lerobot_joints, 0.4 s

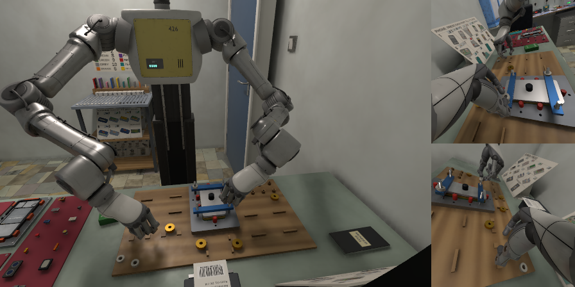R joints 48 38 -70 86 79 -36 -11, 626 -72 47, -14 15 -98, 50 86 6, 15, tips 16 29 122, 17 73 124, 7 47 80, -11 44 72. L joints 26 39 -30 94 80 -68 -25, 580 192 85, -25 -20 -95, -50 86 -4, 2, tips 18 -38 122, 19 -66 124, 7 -48 71, -11 -46 63. Torso joints 841. Base. Camera 1088 63 544, -88 14 -45, 15 99 1
{"right_j1.pos": 48.0, "right_j2.pos": 38.4, "right_j3.pos": -69.8, "right_j4.pos": 86.1, "right_j5.pos": 79.5, "right_j6.pos": -35.8, "right_j7.pos": -11.0, "right_grip.pos": 15, "right_thumb_x.pos": 16.0, "right_thumb_y.pos": 28.5, "right_thumb_z.pos": 122.4, "right_index_x.pos": 17.5, "right_index_y.pos": 73.1, "right_index_z.pos": 124.0, "right_middle_x.pos": 6.9, "right_middle_y.pos": 46.8, "right_middle_z.pos": 79.7, "right_ring_x.pos": -10.6, "right_ring_y.pos": 43.6, "right_ring_z.pos": 71.6, "left_j1.pos": 26.1, "left_j2.pos": 38.6, "left_j3.pos": -29.7, "left_j4.pos": 93.6, "left_j5.pos": 79.7, "left_j6.pos": -68.5, "left_j7.pos": -25.4, "left_grip.pos": 2, "left_thumb_x.pos": 17.6, "left_thumb_y.pos": -37.9, "left_thumb_z.pos": 122.4, "left_index_x.pos": 18.7, "left_index_y.pos": -65.6, "left_index_z.pos": 123.6, "left_middle_x.pos": 6.5, "left_middle_y.pos": -47.5, "left_middle_z.pos": 71.1, "left_ring_x.pos": -11.0, "left_ring_y.pos": -45.6, "left_ring_z.pos": 63.4, "t1.pos": 841.3, "forward.pos": 0.0, "left.pos": 0.0, "turn_left.pos": 0.0}

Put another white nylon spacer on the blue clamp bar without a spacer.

{"right_j1.pos": 50.2, "right_j2.pos": 35.9, "right_j3.pos": -64.3, "right_j4.pos": 69.9, "right_j5.pos": 95.6, "right_j6.pos": -41.6, "right_j7.pos": -32.2, "right_grip.pos": 15, "right_thumb_x.pos": 15.9, "right_thumb_y.pos": 28.5, "right_thumb_z.pos": 122.3, "right_index_x.pos": 17.5, "right_index_y.pos": 72.9, "right_index_z.pos": 123.9, "right_middle_x.pos": 6.9, "right_middle_y.pos": 47.0, "right_middle_z.pos": 79.5, "right_ring_x.pos": -10.6, "right_ring_y.pos": 43.6, "right_ring_z.pos": 71.3, "left_j1.pos": 26.1, "left_j2.pos": 38.6, "left_j3.pos": -29.7, "left_j4.pos": 93.7, "left_j5.pos": 79.7, "left_j6.pos": -68.5, "left_j7.pos": -25.4, "left_grip.pos": 0, "left_thumb_x.pos": 16.6, "left_thumb_y.pos": -42.0, "left_thumb_z.pos": 121.2, "left_index_x.pos": 19.3, "left_index_y.pos": -61.8, "left_index_z.pos": 122.0, "left_middle_x.pos": 6.6, "left_middle_y.pos": -47.6, "left_middle_z.pos": 71.3, "left_ring_x.pos": -11.0, "left_ring_y.pos": -45.6, "left_ring_z.pos": 63.1, "t1.pos": 841.3, "forward.pos": 0.0, "left.pos": 0.0, "turn_left.pos": 0.0}
